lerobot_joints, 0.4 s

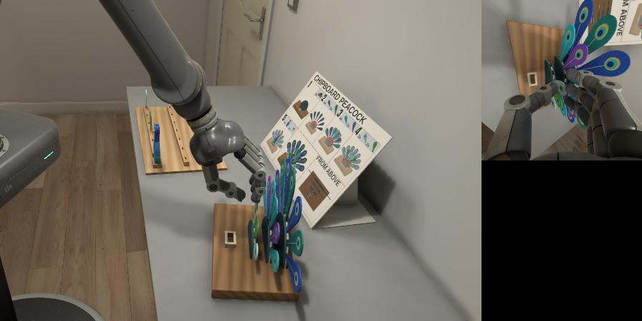R joints -26 16 -9 130 4 2 -1, 583 164 166, 52 14 -84, 81 21 54, 12, tips 0 -18 176, 30 16 178, 0 17 178, -30 16 178. Torso joints 752. Base. Camera 672 -567 694, -12 84 -53, 97 21 11
{"j1.pos": -26.5, "j2.pos": 15.7, "j3.pos": -8.7, "j4.pos": 129.7, "j5.pos": 3.7, "j6.pos": 2.3, "j7.pos": -0.8, "grip.pos": 8, "thumb_x.pos": 0.0, "thumb_y.pos": -18.4, "thumb_z.pos": 175.8, "index_x.pos": 30.3, "index_y.pos": 15.9, "index_z.pos": 177.7, "middle_x.pos": 0.0, "middle_y.pos": 17.3, "middle_z.pos": 178.2, "ring_x.pos": -30.3, "ring_y.pos": 16.2, "ring_z.pos": 177.7, "t1.pos": 751.5, "forward.pos": 0.0, "left.pos": 0.0, "turn_left.pos": 0.0}

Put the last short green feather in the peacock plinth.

{"j1.pos": -50.0, "j2.pos": 13.8, "j3.pos": -25.0, "j4.pos": 132.6, "j5.pos": -5.9, "j6.pos": 5.5, "j7.pos": 14.7, "grip.pos": 9, "thumb_x.pos": 0.0, "thumb_y.pos": -19.7, "thumb_z.pos": 175.5, "index_x.pos": 30.3, "index_y.pos": 17.6, "index_z.pos": 178.2, "middle_x.pos": 0.0, "middle_y.pos": 17.6, "middle_z.pos": 177.6, "ring_x.pos": -30.3, "ring_y.pos": 17.9, "ring_z.pos": 177.7, "t1.pos": 751.7, "forward.pos": 0.0, "left.pos": 0.0, "turn_left.pos": 0.0}
